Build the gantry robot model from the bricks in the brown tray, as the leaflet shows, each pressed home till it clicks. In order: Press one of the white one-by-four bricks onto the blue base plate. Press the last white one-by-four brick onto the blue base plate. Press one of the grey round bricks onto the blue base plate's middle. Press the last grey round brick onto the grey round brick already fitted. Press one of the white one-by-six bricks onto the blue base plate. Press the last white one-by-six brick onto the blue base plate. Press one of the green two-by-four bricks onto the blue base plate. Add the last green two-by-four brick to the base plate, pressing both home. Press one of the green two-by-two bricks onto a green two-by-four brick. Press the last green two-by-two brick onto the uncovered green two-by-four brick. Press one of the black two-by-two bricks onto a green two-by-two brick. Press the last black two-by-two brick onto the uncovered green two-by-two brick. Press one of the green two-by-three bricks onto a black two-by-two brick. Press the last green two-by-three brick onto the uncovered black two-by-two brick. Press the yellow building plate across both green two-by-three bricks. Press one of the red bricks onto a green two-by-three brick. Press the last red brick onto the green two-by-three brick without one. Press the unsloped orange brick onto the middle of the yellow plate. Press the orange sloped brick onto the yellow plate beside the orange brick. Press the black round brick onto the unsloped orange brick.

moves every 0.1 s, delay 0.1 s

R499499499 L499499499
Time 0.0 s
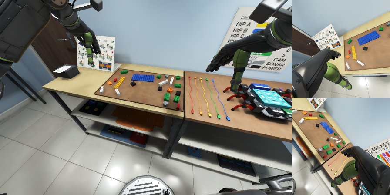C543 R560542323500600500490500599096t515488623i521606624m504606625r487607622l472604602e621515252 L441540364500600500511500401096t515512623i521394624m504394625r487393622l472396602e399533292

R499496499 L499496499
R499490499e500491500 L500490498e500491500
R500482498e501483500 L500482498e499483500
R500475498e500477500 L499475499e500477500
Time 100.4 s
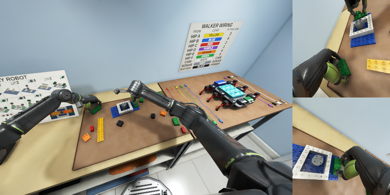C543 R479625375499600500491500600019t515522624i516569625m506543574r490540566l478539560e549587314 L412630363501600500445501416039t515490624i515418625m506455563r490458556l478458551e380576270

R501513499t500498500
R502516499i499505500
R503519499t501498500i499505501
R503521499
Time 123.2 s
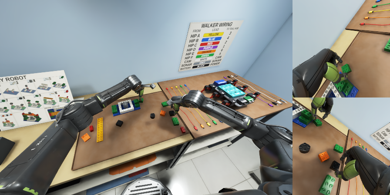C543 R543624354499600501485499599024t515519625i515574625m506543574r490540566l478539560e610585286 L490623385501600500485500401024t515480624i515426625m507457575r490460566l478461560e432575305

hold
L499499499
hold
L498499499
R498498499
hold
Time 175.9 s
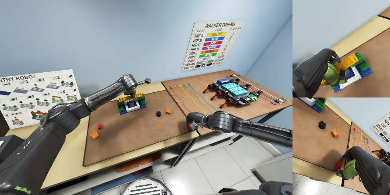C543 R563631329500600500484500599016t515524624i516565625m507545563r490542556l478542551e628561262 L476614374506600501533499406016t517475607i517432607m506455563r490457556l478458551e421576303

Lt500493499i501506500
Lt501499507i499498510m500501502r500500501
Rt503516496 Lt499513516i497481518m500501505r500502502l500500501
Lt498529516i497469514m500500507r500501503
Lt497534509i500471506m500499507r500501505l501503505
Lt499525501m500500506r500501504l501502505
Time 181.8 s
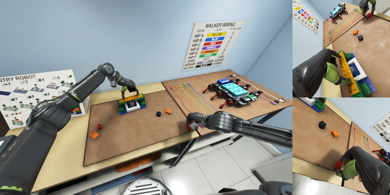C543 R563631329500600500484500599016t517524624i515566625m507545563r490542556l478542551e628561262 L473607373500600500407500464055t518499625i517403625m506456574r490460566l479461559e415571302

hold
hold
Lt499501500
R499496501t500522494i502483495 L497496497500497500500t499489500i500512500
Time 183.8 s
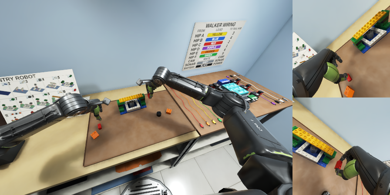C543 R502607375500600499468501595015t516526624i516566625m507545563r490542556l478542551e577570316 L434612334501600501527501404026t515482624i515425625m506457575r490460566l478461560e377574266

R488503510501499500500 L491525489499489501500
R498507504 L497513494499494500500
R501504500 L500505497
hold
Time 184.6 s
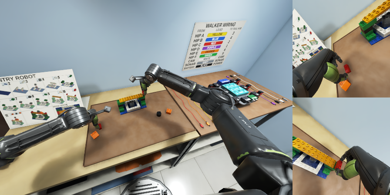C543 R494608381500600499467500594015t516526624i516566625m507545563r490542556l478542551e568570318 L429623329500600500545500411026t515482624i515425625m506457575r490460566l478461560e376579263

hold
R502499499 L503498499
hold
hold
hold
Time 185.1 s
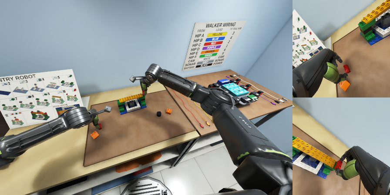C543 R495608381500600499467500594015t516526624i516566625m507545563r490542556l478542551e568570318 L429623329500600500545500411026t515482624i515425625m506457575r490460566l478461560e376579263

R500500499501498500500 L501501499
R498502500501497500500 L501502500
R499503500501498500500 L501503500
R500502499 L500502499
R500501498 L500502499
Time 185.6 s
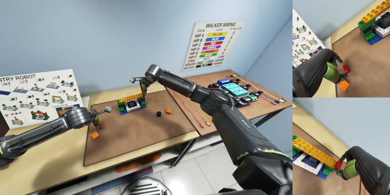C543 R494609381500600501464499593015t516526624i516566625m507545563r490542556l478542551e568570318 L429624329500600500545500411026t515482624i515425625m506457575r490460566l478461560e377579263

L500502499
R500500499 L500503500
L500503500
R501500499 L501503499
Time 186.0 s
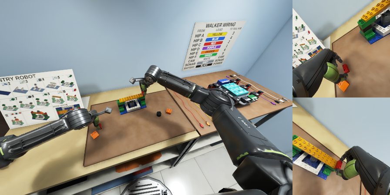C543 R494609381500600501464499593015t516526624i516566625m507545563r490542556l478542551e568571318 L429625330500600500545500411026t515482624i515425625m506457575r490460566l478461560e377580263

R501500498 L501503499
L501503499
R501500500 L501503499
R501501500 L501503499e499498500
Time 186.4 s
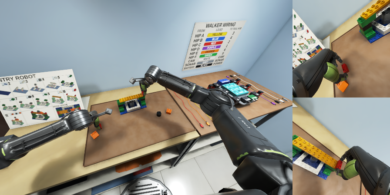C543 R494610381500600501464499593015t516526624i516566625m507545563r490542556l478542551e568571318 L429627330500600500545499411026t515482624i515425625m506457575r490460566l478461560e377580263

R501502499 L501503500t500494500i500505500
R502503499 L501503500
R502504500 L501504499i500505500
R502505500 Lt500496500i500505500
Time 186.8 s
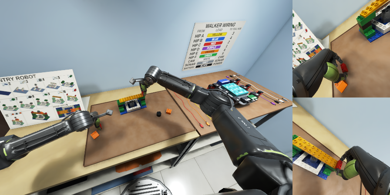C543 R494610381500600501464499593015t516526624i516566625m507545563r490542556l478542551e568571318 L429629330500600500545500411021t515478624i515428626m506457575r490460566l478461560e377581263

R502505499 Lt500496500i500505500
R502505500 Lt500496500i500506500
R502505500 L501500500t500495499i500505499m500500499r500500499
Lt501487497i502514496m500500497r500500497l501500498
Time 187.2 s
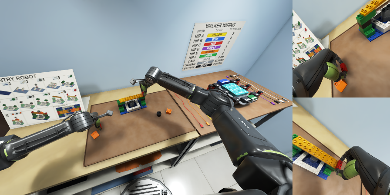C543 R494611382500600501464499593015t516526624i516566625m507545563r490542556l478542551e568572318 L429630330500600500545500411016t515475625i515432626m506457575r490460566l478461560e377581263

Lt502478493i503521492
R502503500 Lt502477492i503522492m500500497r500500497l501500497
R501501499 Lt502476492i503523492m500500497r500500497l501500497
R501501499 Lm500500497r500500497
Lt502477493m500500497r500500497l500500498
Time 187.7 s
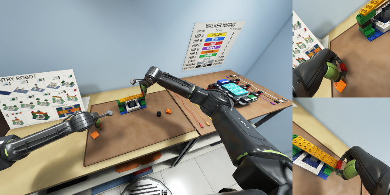C543 R494611382500600501464499593015t516526624i516566625m507545563r490542556l478542551e568572318 L429630330500600500545500411014t515474624i515434625m506456571r490460562l479461557e377581263

Lm500500497r500500497l500500498
hold
Rt502517495i502484495 Lt502476493m500500497r500499498l500499498
R501499499t501506499i501494499 L501497500
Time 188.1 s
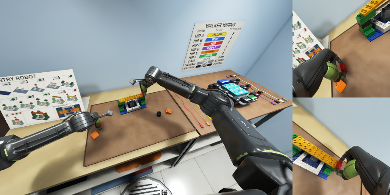C543 R494611381500600501464499593015t516526624i516566625m507545563r490542556l478542551e568572318 L429630330500600500545500411014t515474624i515434625m507456567r490460559l479461554e377581263

R501498499t500499500i500501500 L501495500m500500497r500499498l500499498
R501497499t500497500i500503500 L502494500
R501496499t500495500i500505500 L502494500
R501490499t500495500i500506500m500499505r500500503l500498504 L501494500501501500500m500499499r499499499l500499499
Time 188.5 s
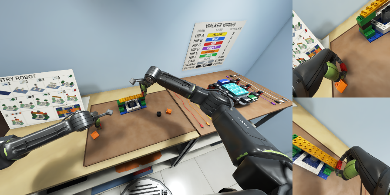C543 R494610381500600501464499593019t516523624i516569625m507545563r490542556l478542551e568571318 L429629330501600500545499411014t515474624i515434625m507456564r491459557l479460552e377581263

R503484498t500497500m500498507r500499504l500499503 L501494500
R510481494500504500500i499502500m499499509r500498507l501498506 L501494500500500500500
R520483489500509500500t499498500i499502500m499500506r500499504l500500503 L504493502r500498500l500499500
R535498482500516500500t500498500m500501504r500500504l500500503 L512485515500501500500
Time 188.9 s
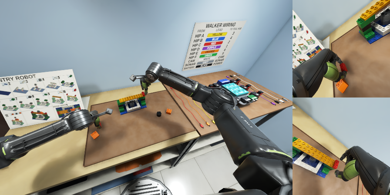C543 R496604380500600501468499595024t515519624i515574625m506543571r490541562l478540556e570569318 L430627330501600500544500410015t515474624i515434625m507455563r490459556l478459551e377580263

R546515477500522500500m500501502r500500502l500500502e535509487 L521477528500502500500
R551525475499524501500r500500502e536512484 L528471538500503500500
R551527475499524501500m500500501r500500502 L531469543500503500500
R548527475499523500500r500500502l501500501 L531469544500503500500
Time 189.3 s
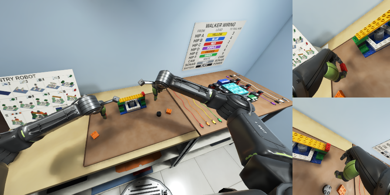C543 R515610370499600501499499600027t515518624i515576625m506544573r490541564l478540558e583572313 L438617343501600500541499409015t515474624i515434625m507455563r490457556l478458551e384579275

R546525476499523500500r500499501 L530471542500503500500e533485538
R540521479499520500500l500499501 L526475536501503500500
R532517483499516499500l500499501 L521481528501503500500
R521513488499511499500 L512493517
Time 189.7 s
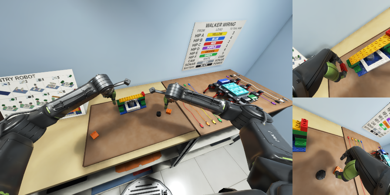C543 R533620361498600501529500596027t515518624i515576625m506543574r490540566l479539559e595577304 L450606360501600499537499407015t515474624i515434625m507455563r490457556l478458551e397574291

R512509492500506500500 L504503507
R505504496500503500500 L500505501
hold
hold
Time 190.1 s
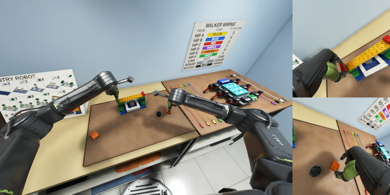C543 R538624359499600501537500593027t515518624i515576625m506543574r490540566l479539560e599579301 L453606364501600500536499407015t515474624i515434625m507455563r490457556l478458551e401573294

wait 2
R499499499 L499500498
L498500498
hold
R499499499
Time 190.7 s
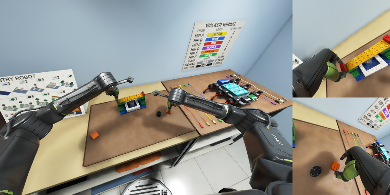C543 R538624359499600500537500593027t515518624i515576625m506543574r490540566l479539560e598579301 L452606364501600500536499407015t515474624i515434625m507455563r490457556l478458551e401573293

hold
hold
R500500499 L501500500500500501500
R499501499 L502502501500500502500
R499502499 L502502501
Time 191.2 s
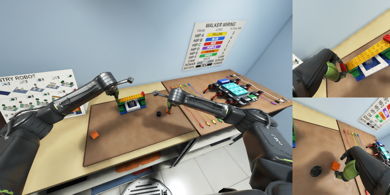C543 R538624359499600500537500593027t515518624i515576625m506543574r490540566l479539560e598579301 L453607364500600500536500407015t515474624i515434625m507455563r490457556l478458551e401573294

R499503500 L501502500
R499503500 L501501499
R499502499 L501500499
R499502498
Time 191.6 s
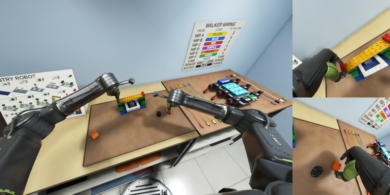C543 R537626359499600500537500593027t515518624i515576625m506543574r490540566l479539560e598580301 L453608364499600500536500407015t515474624i515433625m507455563r490457556l478458551e403574294

R499503499
R500503499 L500500499
R500503499 L500500500
R500503499 L499500499
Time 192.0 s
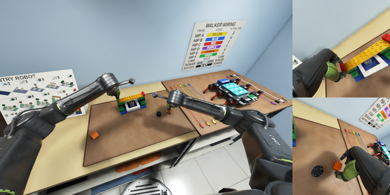C543 R537627359499600500537500593027t515518624i515576625m506543574r490540566l479539560e598581301 L453608364499600500536500407015t515474624i515434625m507455563r490457556l478458551e403574294

R500503499
R500503499 L500501498
R500503499t500505500i500495500 L500502499
R500503499 L499503499
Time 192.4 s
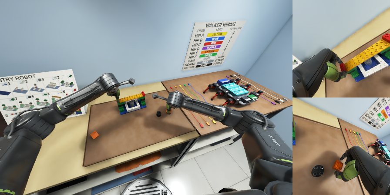C543 R537629359499600500537500593027t515518624i515576625m506543574r490540566l479539560e598582300 L453608364499600500536500407014t515474624i515433625m507455563r490457556l478458551e403574294

R499504499i500495500 L499504498
Rt500503500i500495500 L499505498
R500500500t500503500i500495500 L499505499
Rt500503500i500495500 L499505498
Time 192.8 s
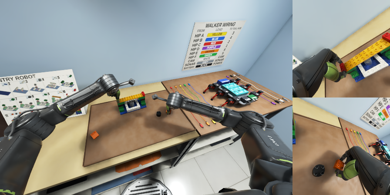C543 R537631359499600500537500593018t515523624i515569625m506543574r490540566l479539560e597582300 L453609365499600500536500407014t515474624i515433625m507455563r490457556l478458551e402575294

Rt499500500i500497500 L499505498
Rt500507499i501492498m500500499r500500499l500500499
Rt501516496i502484495m500500497r500500497l501500497 L499504499t501477493r500500499
Rt502523493i503479492 L499502499
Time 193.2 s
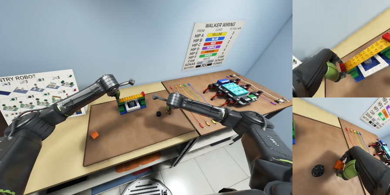C543 R537631359499600500537500593016t515524624i515566625m506543573r490540565l479539559e597582300 L453609365499600500536501407014t514474624i515433625m507455563r490457556l478458551e402575294

Ri503480493m500500497r500500497l501501497 L500500499
Rt502523493i504479493m500500497r500500497l501500497
Rm500500497l500500498
Rm500500497r500500497l500500498
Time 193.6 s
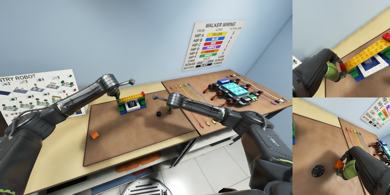C543 R537631359499600500537500593015t515525624i516566625m507544569r491540561l479539555e598582300 L453609365499600500536500407014t514474624i515433625m507455563r490457556l478458551e403575294

hold
Rm500500497r500501497l500501498 Lt501482495i503517495
R498497499e499496502 L500499499t500494499i501506499
R497494500501499499500m500500497l500501498 L500498499t500501500i500499500
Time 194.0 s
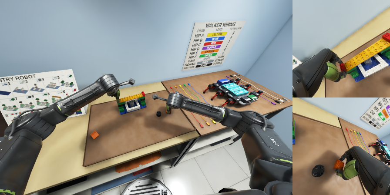C543 R537631359499600500537500593015t515525624i517566625m507544566r491540558l479540553e598582300 L453609365499600500536500407015t514474624i515433625m507455563r490457556l478458551e403575294

R496492500t503522494m500501498r499501499 L500498499t500503500i500497500
R497493499500499500500 L499496499t500505500i500495500
R497493499 L499490499t500506500i500494500m500501505r500502504l501502503
R495490500500498500500m500501499r500501499l500501499 L499485498500501500500t501504500m500502507r500501504l500501503
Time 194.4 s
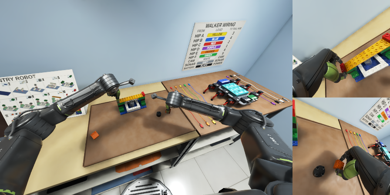C543 R536628359499600501536499593015t516525624i517566625m507545564r490541557l479541552e597581301 L453608364499600500536500407021t514478624i515429625m507455563r490457556l478458551e403575294

R487477502500495500500 L496481492500505500500i500498500m500501509r500502507l500501504
R477462504500493500500 L491481484500509500500t501499500i501500500l500501502
R467455505500490500500 L483493471500517499500i500501500m500499504r500500504l501502504
R460455506500488500500e474480522 L477509461500524499500i500501500r500500502
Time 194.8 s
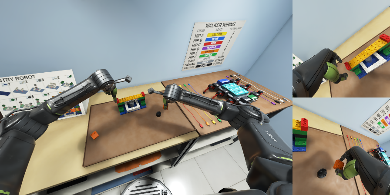C543 R529617361499600501529500596015t516525624i517566625m507545563r490542556l478542551e594578304 L451601360499600500527500404024t515481624i515426625m507457572r490460563l478460555e399572292

R451463508500485499500 L473519455500528499500r500500502
R445473510500483499500 L474520455500529499500l500500502
R442485511500481500500 L475521456499528499500r500500502e461495443
R441492512500481501500 L476522456499528499500r500500501e466489442
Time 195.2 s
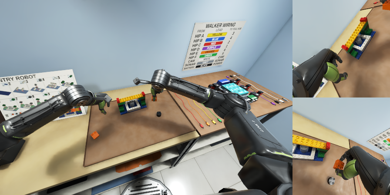C543 R508603365500600500506500600015t516525624i517566625m507545563r490542556l478542551e580571314 L440609342500600501486501401024t515480624i515426625m507456574r490460565l479461559e380574272

R441497512500481501500 L476522456500528499500
R443500511500482501500 L477521458500526499500
R450501510501484501500e463495505 L480518464500522500500
R460504508501487501500t504522493r500501500 L485514471500518500500
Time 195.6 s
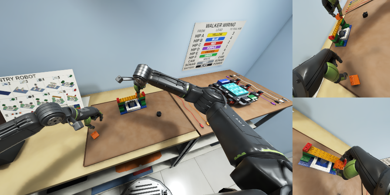C543 R483603370500600499478501598015t516525624i517566625m507545563r490542556l478542551e562569319 L430618324501600501449501414024t515480624i515426625m507456574r490460566l478461559e368568248

R476507506501491501500 L491510481500513499500
R488509503501495501500 L495507488499508499500
R497506501 L498504494
hold
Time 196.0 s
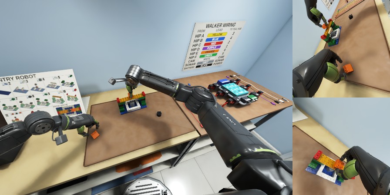C543 R473606373500600500467500594015t518526624i516566625m507545563r490543556l478542551e552568320 L426623317501600500436501424024t515480624i515426625m507456574r490460566l478461559e366564239

hold
R501499499
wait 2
R502500499
L502498499
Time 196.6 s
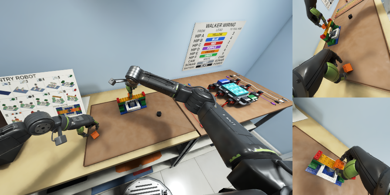C543 R473606373499600500467500594015t518526624i516566625m507545563r490543556l478542551e552569320 L426623317501600500436501423024t515480624i515426625m507456574r490460566l478461559e366564238

R502499499
L502499499
hold
Rt501522493
R502500500500498499500 L501500500
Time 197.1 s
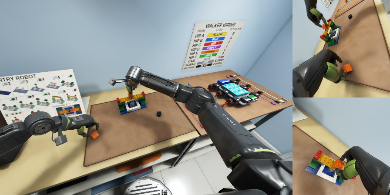C543 R473606373499600500467500594015t518526624i516566625m507545563r490543556l478542551e552569320 L426623317501600500436501423024t515480624i515426625m507456574r490460566l478461559e366564238

R502502501500495498500 L501502500
R502502501501495498500 L502504500
R501502500 L502505500
R501501499500499500500 L502505500
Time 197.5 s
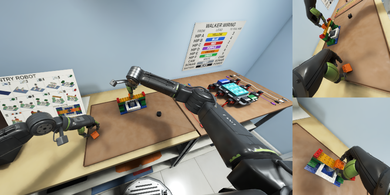C543 R473607373502600501462500593015t517526624i516566625m507545563r490543556l478542551e552569320 L427624317501600500436501423024t515480624i515426625m507456574r490460566l478461559e366565239

R500501499 L501505499
L501506499500500501500
L501506499
R502499498 L501505499
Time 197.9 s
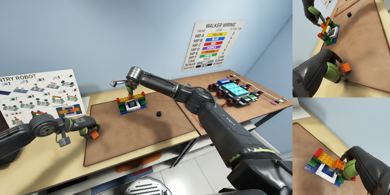C543 R473608373502600500462500592015t517526624i516566625m507545563r490543556l478542551e552569320 L427627317501600500436500424024t515480624i515426625m507456574r490460566l478461559e366566239

L501504499
R502500500 L501503499
R502500501 L501502499
hold
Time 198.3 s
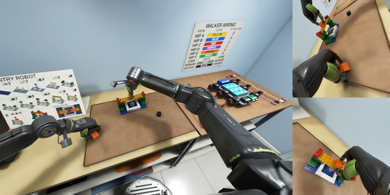C543 R473608373502600500462500592015t517526624i516566625m507545563r490543556l478542551e553570320 L427629317501600500436500423024t515480624i515426625m507456574r490460566l478461559e366567240

R501501499 L501500500
R501503499 Lt500495500i500505500
R501505499
R502506499 L501499499t500495500i500505500
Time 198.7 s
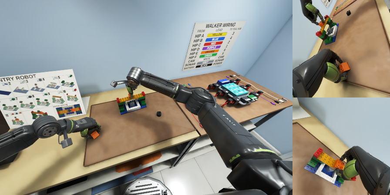C543 R473608374502600501462500592015t517526624i516566625m507545563r490543556l478542551e552570320 L427630317501600500436500423020t515478624i515429626m507456574r490460566l478461559e366567240

R502508499500500500500 Lt500496500i500506500
R502509500 Lt500501500i500501500
R502508500 Lt500492498i501509498r500500499l501500499
Lt501483495i502517495m500500497r500500497l501499498
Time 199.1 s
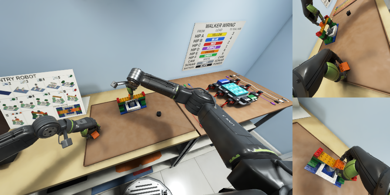C542 R473609374501600501462499592015t517526624i516566625m507545563r490543556l478542551e552571320 L426630318501600500436500423017t515476625i515431626m507456574r490460566l478461559e366567240

R503508500 Lt502477493i503522493l501500497
R503506500 Lm500500497r500500497l501500497
R502502499 Lt502477493i504523492m500500497r500500497l500500498
R501500499t500522494 Lm500500497r500500497l500500498
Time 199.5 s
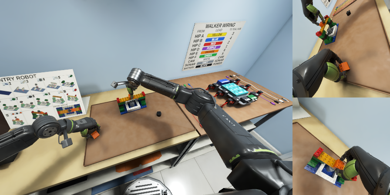C542 R473609374501600501461500592015t517525624i516566625m507545563r490543556l478542551e553571320 L426630318501600500436500423014t515474624i515433625m507456570r490460563l479461556e366567240

R501500499 Lm500500497r500500497l500500498
hold
L501499499m500500497r500499497l500499498
hold
R501500499t500511497i501489497 L502498500
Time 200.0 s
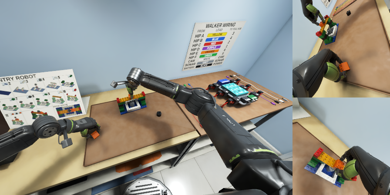C543 R473609374501600501462500592016t517525624i516566625m507545563r490543556l478542551e552570320 L427630317501600500436500423014t515474624i515433625m507456566r490459558l479460553e366567240

R501499499t500499500i500499500 L503495501500499500500m500499498r499499498l500499499
R501498499t500498500i500502500 L503492502
R501497499t500496500i500504500 L503491502500499500500
R501492499t499495500i500506500m500499503r500499502l500499501 L504492501500499500500m500500499r500499499l500499499
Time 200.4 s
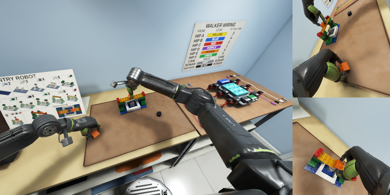C543 R473609373502600500462500592019t517523624i516568625m507545563r490543556l478542551e552570320 L427628318501600500436500423015t515474624i515433625m507455564r490458557l478459552e366567240

R501485499i500506500m500499506r500498504l501498505 L504492501501498500500
R512483494t499497500i499505500l500499504 L507482506501496500500
R533487487m500500506r500499507l500499503e534496499 L514465514500492500500
R552493482500501501500t499499500m500500505l500499504e551501495 L523453521500489500500
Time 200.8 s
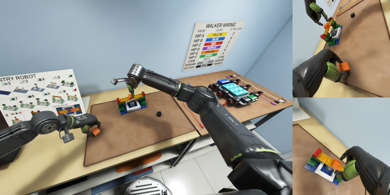C543 R477604372502600501462500592026t516518624i516575625m507544568r490541560l478540555e555568320 L430622320501600500440501420015t515474624i515433625m507455563r490457556l478458551e367567242

R561499478m500499505l501499504e560506488 L529448527500486500500
R564503476499501501500r500500502e562506482 L534453532500483500500
R564503476 L538463538500479500500
R563503476499501500500l500500501 L542474543500477501500e540500570
